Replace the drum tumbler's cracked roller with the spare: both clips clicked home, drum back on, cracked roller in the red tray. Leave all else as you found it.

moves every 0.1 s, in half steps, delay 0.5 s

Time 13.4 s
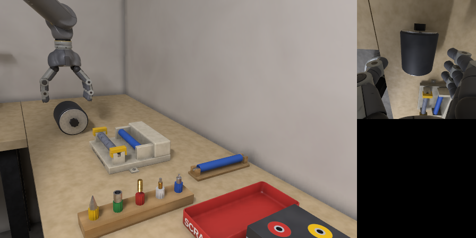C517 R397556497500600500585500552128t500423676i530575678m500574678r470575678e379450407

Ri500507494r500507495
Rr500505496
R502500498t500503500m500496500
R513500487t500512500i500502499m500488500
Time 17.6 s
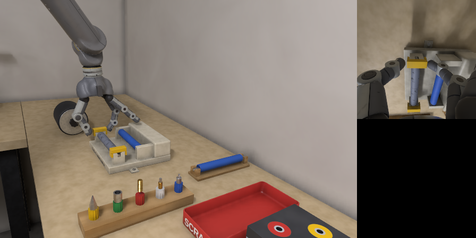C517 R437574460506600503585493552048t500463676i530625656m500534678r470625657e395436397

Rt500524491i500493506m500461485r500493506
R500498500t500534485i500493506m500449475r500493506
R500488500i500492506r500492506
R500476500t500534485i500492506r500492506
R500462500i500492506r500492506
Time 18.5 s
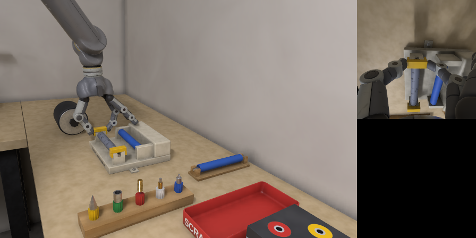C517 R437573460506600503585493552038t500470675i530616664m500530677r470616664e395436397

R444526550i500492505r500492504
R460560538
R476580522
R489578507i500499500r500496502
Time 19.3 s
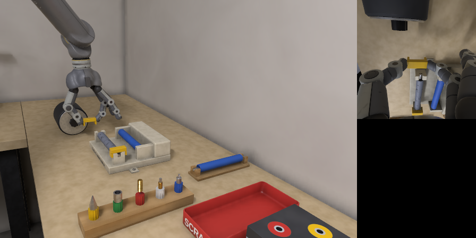C517 R424572472506600503585494553038t500470675i530599675m500531677r470598675e387438400

Ri500497501
hold
hold
Rt500525491m500461484
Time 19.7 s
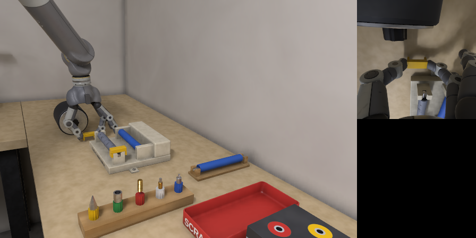C517 R423584472506600503585493552038t500470675i530598675m500531677r470595677e388447405

Rt500509498m500486497
Rt500499500i500501500m500501500
Rt500498500m500502500
Rt500497500m500502500
Rt500496500m500503500
Rt500492500i500514492m500505500r500515492
Ri500517491m500505500r500520488
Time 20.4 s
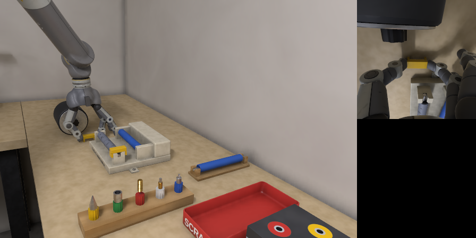C517 R423585472506600504585493552039t500469675i530595676m500531678r470595677e388448406

Ri500519488m500503500r500521487
Ri500516489r500516489
Ri500511491r500512491
Ri500509493r500508494
hold
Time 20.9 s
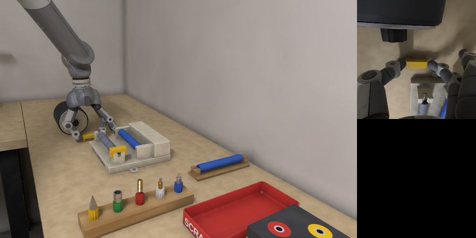C517 R423586472506600503585493552050t500463675i530602673m500537678r470601674e388448406

Ri500505496r500502498
Rr500501499
R500496500i500502498r500502498
R500474500r500503497
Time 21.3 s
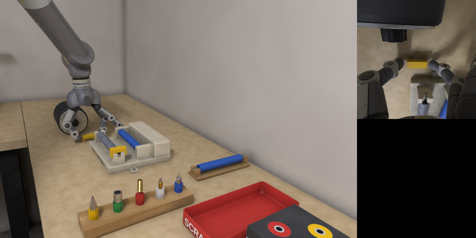C517 R423586472506600503585493552056t500459675i530621660m500538678r470621660e388448406

R502446496
R507424487
R517416476r500504496
R535432453
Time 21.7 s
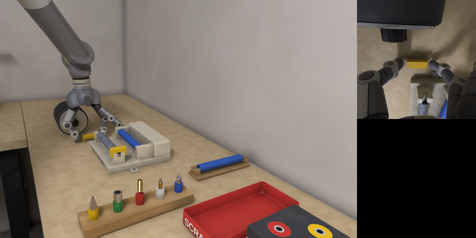C517 R423585472506600503585493552056t500459675i530624657m500538678r470622659e388448406

R551456433
R559478422
R559494418
R559500418
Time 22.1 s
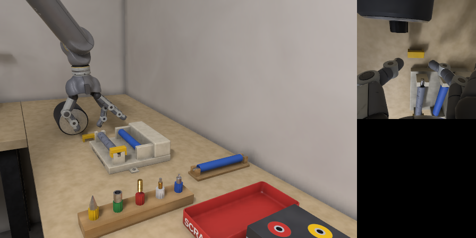C517 R424573471506600504585493553056t500459675i530625657m500538678r470622660e387441402

R561500416
R561500416
R559500418
R559500420
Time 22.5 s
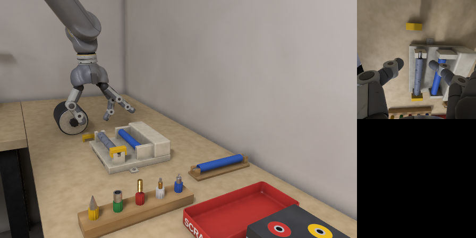C517 R436564455506600504585493552056t500459675i530625657m500538678r470622659e392429392

R556500424
R543504438
R529508459
R514506481
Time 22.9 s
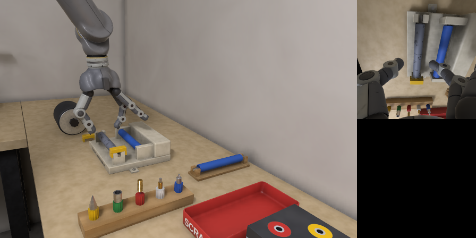C517 R449564437506600504585493553056t500459675i530625657m500538678r470622659e400423384

R505502494
hold
hold
R500522502
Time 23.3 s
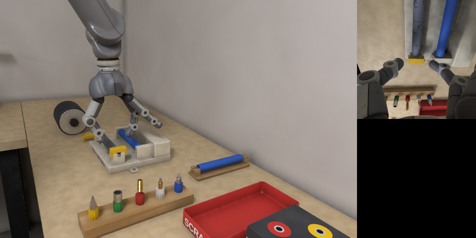C517 R460565422506600504585493552056t500459675i530625657m500538678r470622659e408420378

R500542502
R500542500
R500528498
R498512498
hold
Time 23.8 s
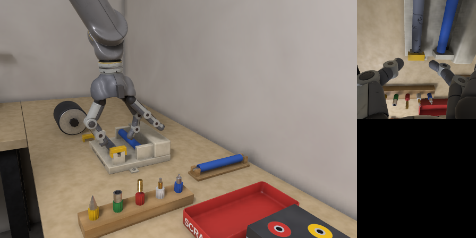C517 R461565420506600504585493552056t500459675i530625657m500538678r470622659e409420377

hold
hold
R500500500t500504500m500495500r500503498
hold
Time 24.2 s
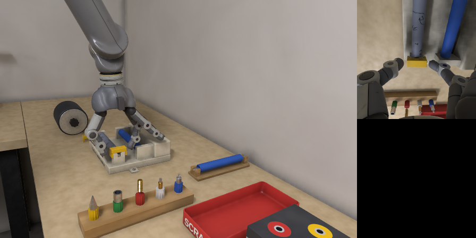C517 R461573420506600503585493552056t500459675i530625657m500538678r470622659e412424381

hold
Rt500504500m500496500
Rt500504500m500496500
Rm500501500
Rt500504501m500501500
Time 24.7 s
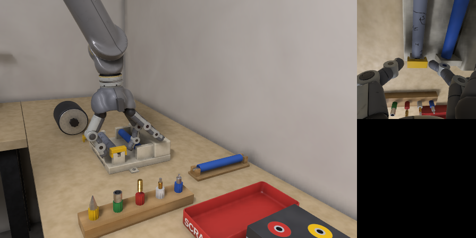C517 R461574420506600503585493552053t500460675i530625657m500537678r470623658e413424381

Rt500504501
hold
Rt500505500
Rt500512496i500497503m500481495r500497503
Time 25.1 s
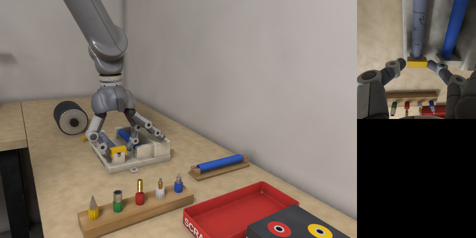C517 R461574420506600503585493552045t500465675i530625657m500533678r470624657e413424381

Rt500524491i500493506m500462486r500493506
Rt500534485i500493506m500449475r500493506
Rt500533485i500493506r500492506
R500494500t500534485i500492506m500450475r500492506
R500484500i500492506r500492506
R500470500i500492506r500492505
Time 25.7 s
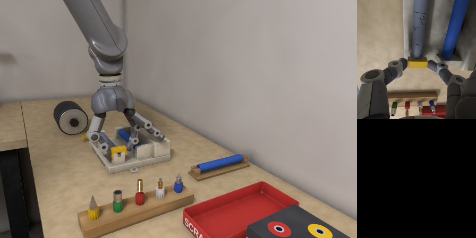C517 R461574420506600503585493552041t500469676i530625657m500534678r470624657e413424381

R500458500i500492505r500492505
R511460491r500492505
R531460473i500498501r500492505
R547476455i500496502r500492504
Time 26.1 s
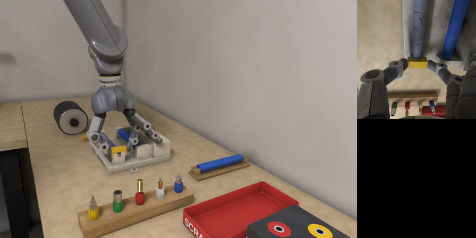C517 R461574420506600503585493552038t500471675i530615665m500532677r470614665e413424381

R556508446i500495503
R549544453
R531572471i500496502r500496502
R516580486
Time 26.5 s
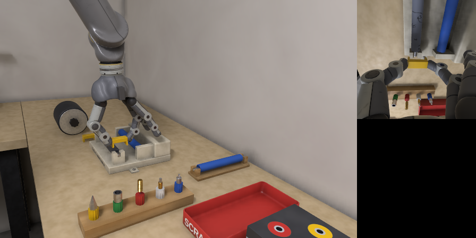C517 R463565419506600504585493552038t500471675i530605671m500532677r470605672e410420377

R507570495
R502552498i500498501
R498536500
R498522500
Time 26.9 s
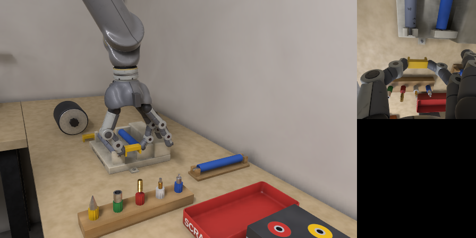C517 R473569408505600503585494552038t500471675i530601674m500532677r470598675e418420374

hold
hold
Rt500526490i500499500m500460483
Rt500509497i500499500m500485496
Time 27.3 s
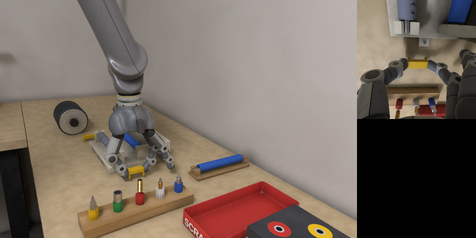C517 R475584407505600503585494552038t500471675i530599675m500532677r470595677e427429379

Rt500499500i500501500m500501500
Rt500498500i500501500m500502500
Rt500497500m500502500
Rt500496500m500503500
Rt500491500i500513492m500506500r500515492
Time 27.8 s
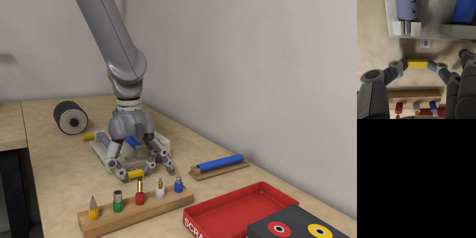C517 R475585407506600503585493552038t500470675i530597676m500532678r470595677e428431380

Ri500515491r500520488
Ri500516490m500502500r500521487
Ri500514490r500516489
R500496500i500511491r500512491
R500482500i500508493
R500464500i500505496r500504497
